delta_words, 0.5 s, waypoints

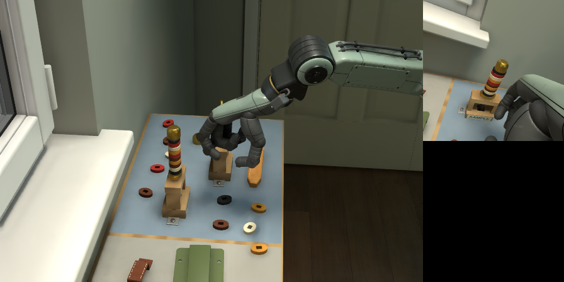R 31 695 996, -11 97 -20, -88 0 47, 17, tips 22 31 129, 23 82 130, 8 52 89, -13 48 79. Camera 813, 0 54 84, 100 0 0

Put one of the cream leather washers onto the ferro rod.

R right 59 down 94 near 36 tipaway 6 cw 9 tipright 4 close 1t500500500m500500500r500500500
